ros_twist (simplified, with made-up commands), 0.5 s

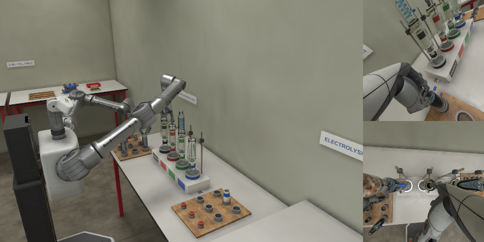R 626 103 364, -59 46 -67, 54 -39 -74, 93, tips 9 -10 133, 29 155 104, 6 43 69, -11 43 71. L 619 355 158, 0 0 -100, -85 53 0, 16, tips 15 -31 134, 26 -63 136, 7 -65 135, -11 -47 60. Base. Camera 13 -1412 924, 43 83 -35, 89 -46 -2

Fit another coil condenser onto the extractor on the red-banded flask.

right_twist: {linear: {x: 0.000, y: -0.001, z: -0.091}, angular: {x: 0.00, y: 0.01, z: -0.01}}
right_gripper: {position: 0.093}
right_thumb: {thumb_x: 0.000, thumb_y: 0.000, thumb_z: 0.000}
right_index: {index_x: 0.000, index_y: 0.000, index_z: 0.000}
right_middle: {middle_x: 0.000, middle_y: 0.000, middle_z: 0.000}
right_ring: {ring_x: 0.000, ring_y: 0.000, ring_z: 0.000}
left_twist: {linear: {x: 0.000, y: 0.000, z: 0.000}, angular: {x: 0.00, y: 0.00, z: 0.00}}
left_gripper: {position: 0.001}
left_thumb: {thumb_x: 0.000, thumb_y: 0.000, thumb_z: 0.000}
left_index: {index_x: 0.000, index_y: 0.000, index_z: 0.000}
left_middle: {middle_x: 0.000, middle_y: 0.000, middle_z: 0.000}
left_ring: {ring_x: 0.000, ring_y: 0.000, ring_z: 0.000}
cmd_vel: {linear: {x: 0.000, y: 0.000}, angular: {z: 0.000}}
